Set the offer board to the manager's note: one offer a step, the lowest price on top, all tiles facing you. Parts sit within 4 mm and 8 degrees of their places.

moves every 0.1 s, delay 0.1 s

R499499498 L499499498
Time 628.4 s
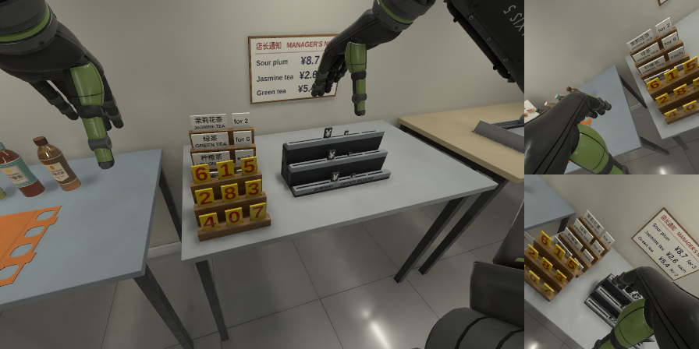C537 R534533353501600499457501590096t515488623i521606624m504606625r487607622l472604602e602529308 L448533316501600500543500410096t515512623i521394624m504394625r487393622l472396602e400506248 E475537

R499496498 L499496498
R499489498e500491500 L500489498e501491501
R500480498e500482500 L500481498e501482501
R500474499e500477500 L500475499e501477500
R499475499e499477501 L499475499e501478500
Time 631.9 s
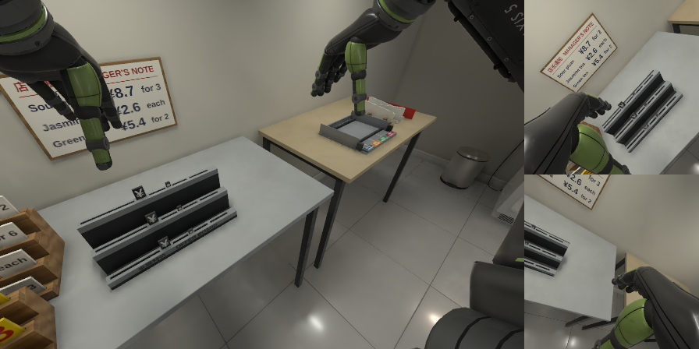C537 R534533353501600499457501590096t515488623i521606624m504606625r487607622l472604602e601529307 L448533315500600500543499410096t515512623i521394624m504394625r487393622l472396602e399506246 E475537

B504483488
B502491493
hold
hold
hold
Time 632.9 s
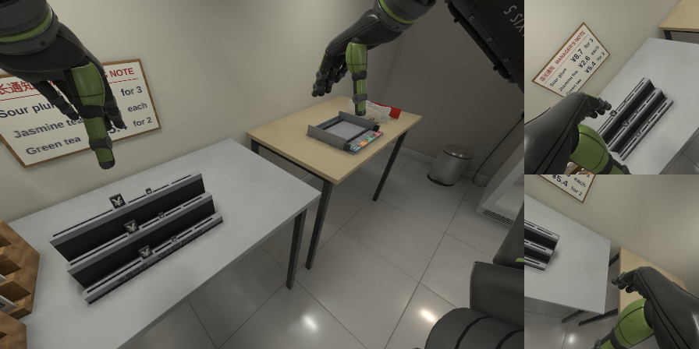C537 R535533353501600499457501590096t515488623i521606624m504606625r487607622l472604602e602529308 L449533316500600500543499410096t515512623i521394624m504394625r487393622l472396602e400506247 E475537

hold
hold
E507500
E530500
E562500
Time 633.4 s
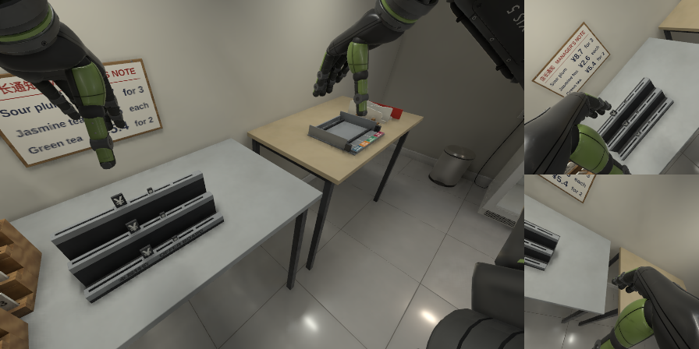C537 R539533352501600499460501592096t515488623i521606624m504606625r487607622l472604602e604529305 L451533318501600500540500408096t515512623i521394624m504394625r487393622l472396602e401506251 E477537

E592500
E606501
E601501
E575501
R499499499
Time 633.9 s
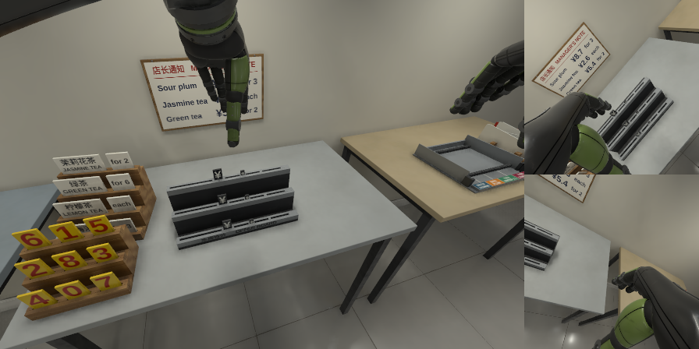C537 R592533320500600499508501600096t515488623i521606624m504606625r487607622l472604602e628529247 L499533330500600499493500400096t515512623i521394624m504394625r487393622l472396602e423506295 E505537

hold
hold
hold
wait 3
Lm500501500
Li498500500m500515500r500508501l500501501
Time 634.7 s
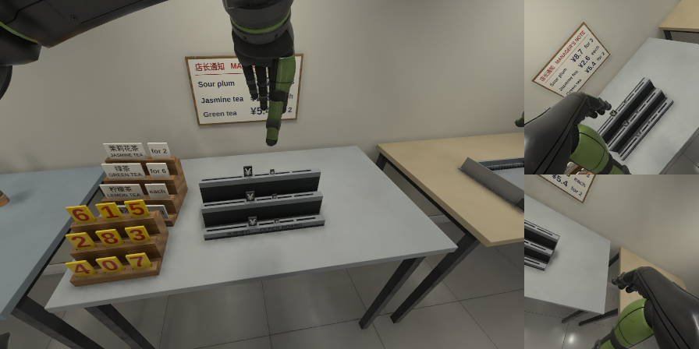C537 R598533314500600499514501599096t515488623i521606624m504606625r487607622l472604602e629529239 L505533330500600499486500401096t515512623i521394624m504394625r487393622l472396602e427506300 E509537

Li496500500m500547485r500538496l502520507
Li495500500m501554465r502562471l505552498
Lm502539454r502551451l507561471
Li498500500m502516466r503523453l505538452
Ll502511465
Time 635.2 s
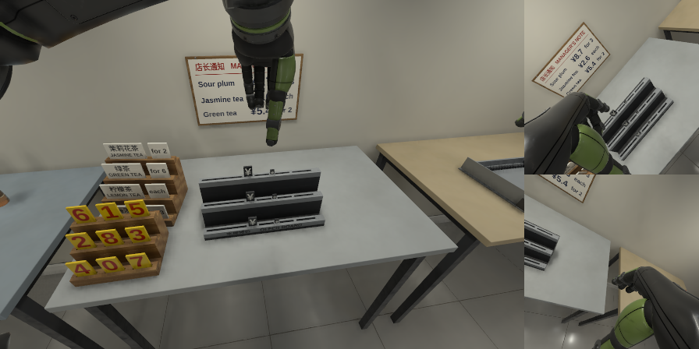C537 R598533314500600499514501599096t515488623i521606624m504606625r487607622l472604602e629529239 L505533330500600499486500401072t515512623i516396624m506455579r490460575l479462576e427506300 E509537

Ll500499484
Lr500500498
L493503499t500489501i500511501r500500499l500500497
L482509500i500511502
L469516502500498499500t500486501i500514501
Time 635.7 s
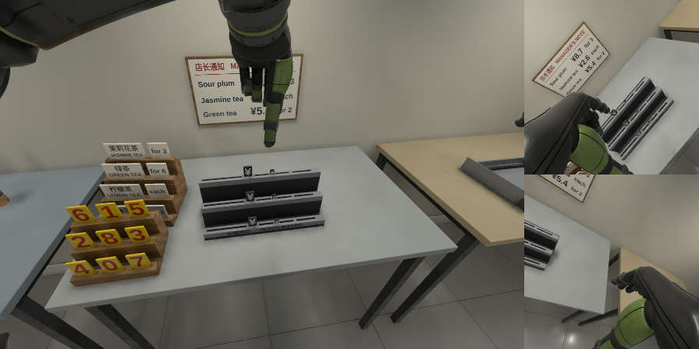C537 R598533314500600499514501599096t515488623i521606624m504606625r487607622l472604602e628529239 L502535331500600500486500401058t515503624i515404625m506457575r490460567l478461560e424508300 E509537

L458522503500497498500t500488500i500512500
L452526504501496498500t500487500i500511500
L451527504501496498500t500488500i500511500e455524489
L453528504500496498500t500489500i500512500e457525486
L453528504500496498500t500490500i500512500e458528483
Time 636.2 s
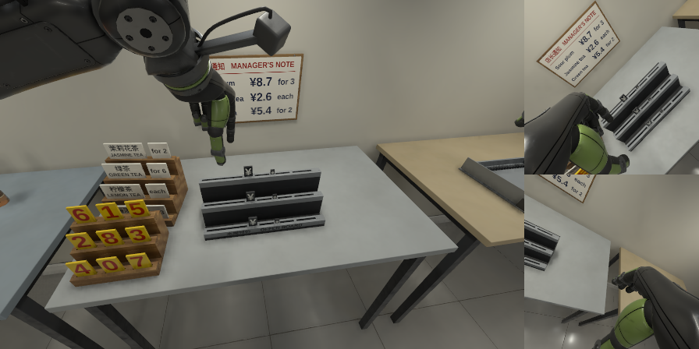C537 R598533314500600499514501599096t515488623i521606624m504606625r487607622l472604602e629529239 L479549333504600501493501400030t515485625i515423626m506457575r490460567l478461560e401520295 E509537

L453528504501496498500t500491500i500506500
L453527504501496499500t500493500i500505500
L453527504501496499500t500498499i500506499m500500499r500500499
L453527504501496498500t500498500i500503500
L453527504501496498500t500497499i500504499
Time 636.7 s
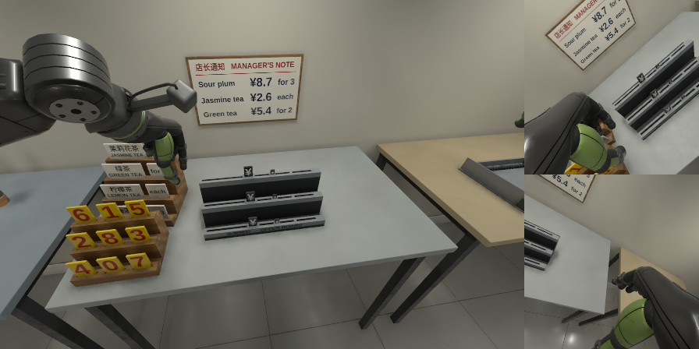C537 R598533314500600499514501599096t515488623i521606624m504606625r487607622l472604602e629529239 L454564336507600503500503400016t515476624i515433625m506457574r490460566l478461560e381538282 E509537

L453526504501496498500t500498500i500499500m500500501
L453526504501496498500
L453526504501496498500
L453526504501496498500
L453526504501496499500
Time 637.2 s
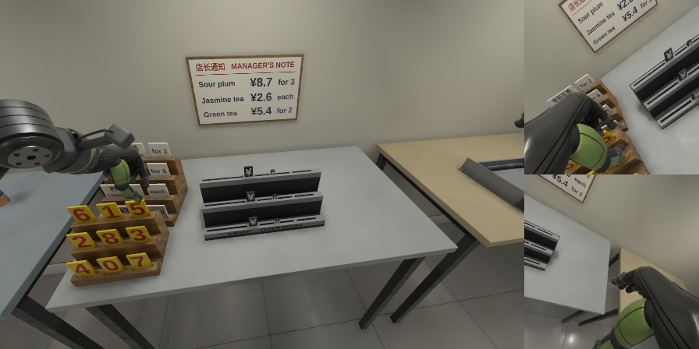C537 R598533314500600499514501599096t515488623i521606624m504606625r487607622l472604602e629529239 L429579338511599505508504400014t515474624i516432625m507457575r490460566l478461560e370552261 E509537

L453525503501496499500
L453525503501496498500e496515467
L453525503501496498500e498515470
L455524502501497498500
L462520501502498499500
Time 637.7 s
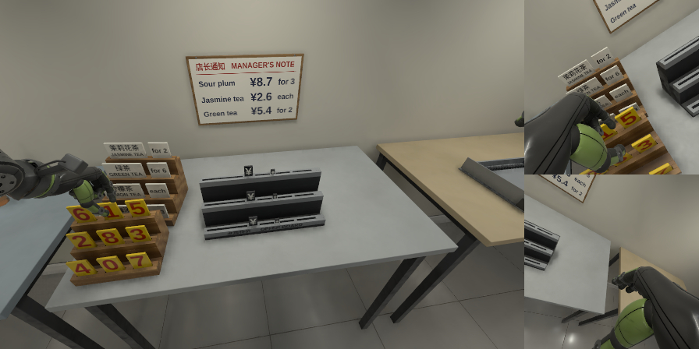C537 R598533314500600499514501599096t515488623i521606624m504606625r487607622l472604602e629529239 L404593341514599507515505401014t515474624i516432625m507457575r490460566l478461560e368560244 E509537

L473517500501498500500
L485510500
L494504500
hold
hold
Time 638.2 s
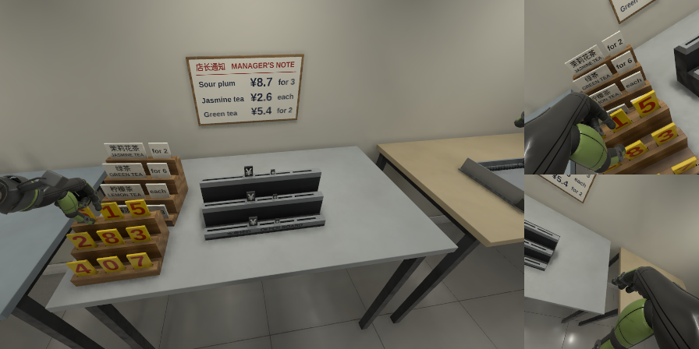C537 R598533314500600499514501599096t515488623i521606624m504606625r487607622l472604602e629529239 L396599341514599508516506402014t515474624i516432625m507457575r490460566l478461560e368561240 E509537

hold
hold
hold
L502497498
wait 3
L499510500t500496500i500504500
